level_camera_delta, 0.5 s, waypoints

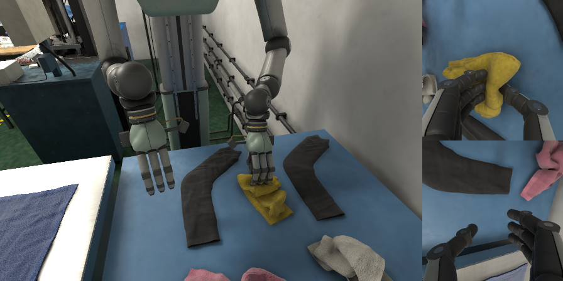R -134 397 353, 14 93 -35, 33 -37 -87, 50, tips 0 -35 145, 23 32 146, 0 33 147, -23 33 146. L 132 511 455, 1 87 -49, -24 48 84, 19, tips 0 19 145, 23 -18 147, 0 -18 147, -23 -19 147. Base. Camera 1378, -1 62 78, 100 2 0

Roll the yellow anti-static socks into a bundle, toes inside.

R500500501500500500501t500499500i500501500m500500500r500500500 L501503494485500499481t500475489i500515494m500515495r500515495 B500500500
